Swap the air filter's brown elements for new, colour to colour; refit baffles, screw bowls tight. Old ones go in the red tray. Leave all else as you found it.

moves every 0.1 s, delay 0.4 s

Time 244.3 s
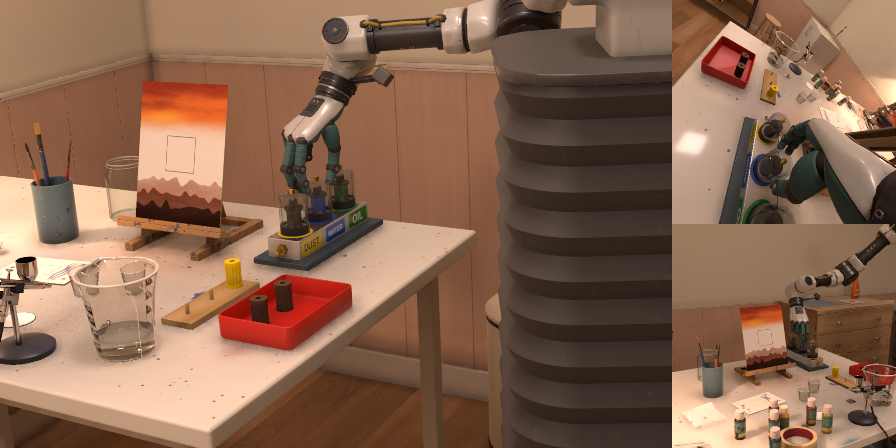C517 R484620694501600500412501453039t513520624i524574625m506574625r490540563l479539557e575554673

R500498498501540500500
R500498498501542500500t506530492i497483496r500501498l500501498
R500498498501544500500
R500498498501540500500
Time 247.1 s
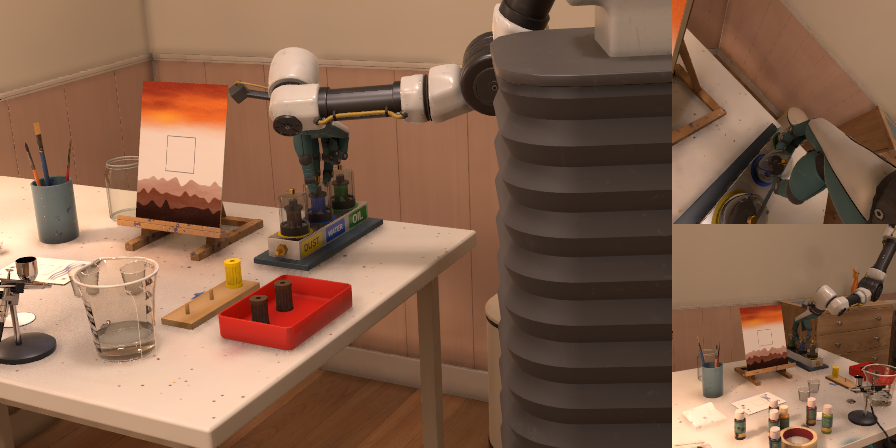C517 R484620694500600500533500594038t511520624i525572626m507574625r490542556l478542551e550568639

hold
R501498499501503500500t507516497i498492498m499491497
Rt499500500i500499500m500499500
R501497499t500498500i500502500m500502500
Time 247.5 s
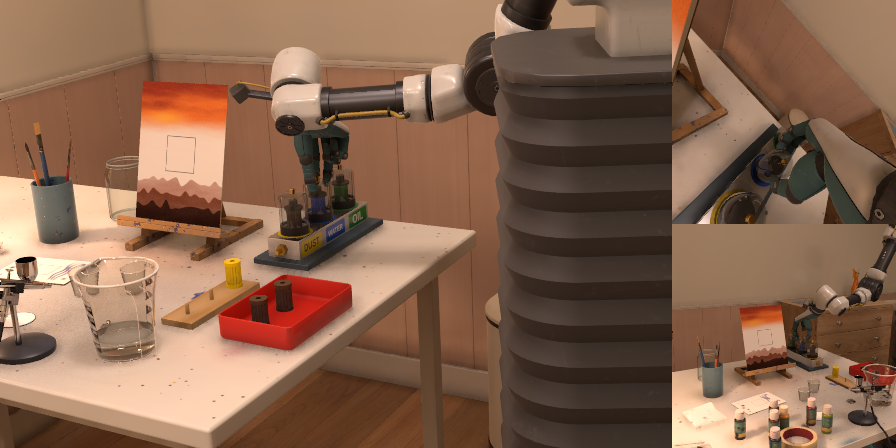C517 R484620694500600499529500596038t513520624i525572625m507574625r490542556l478542551e551569639

R501496499t501496500i500504500m500504500
R501489498500506500500t502494500i499507500m500507500r500499502l500499501
R500481499500511501500t502496500m500504500r500497503l501498505
R500477499500514501500t502499500i499503500m500501500r500498506l500499503
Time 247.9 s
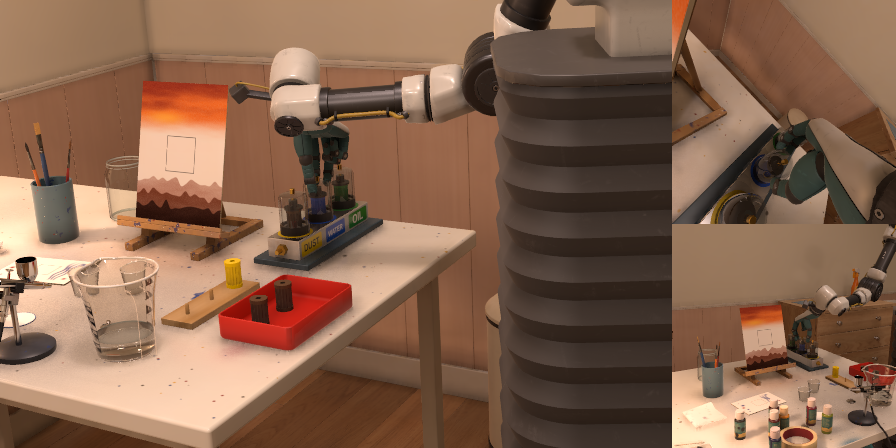C517 R484620694500600500531500595041t512518624i526573626m507575626r490542556l478542551e551569639

R500477498500514500500t501501500i499500500r500499504l501498503
R497480493500514499500l501498503
R493485486500514499500t500501500r500500502
R488493475500514500500r500500502l500500502
